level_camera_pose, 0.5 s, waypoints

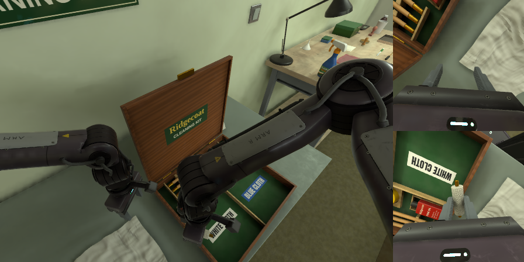R 6 600 171, 0 100 -1, -29 -1 -96, 23. L -200 588 242, 0 100 0, -25 0 -97, 68. Base. Head 0 46. Camera 689, 0 72 70, 100 0 0
R501650293500600499471499404023 L450647311500600500475500403068 B500500500 E500500

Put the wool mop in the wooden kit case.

R521650329500600499525499403017 L450647310 E499500
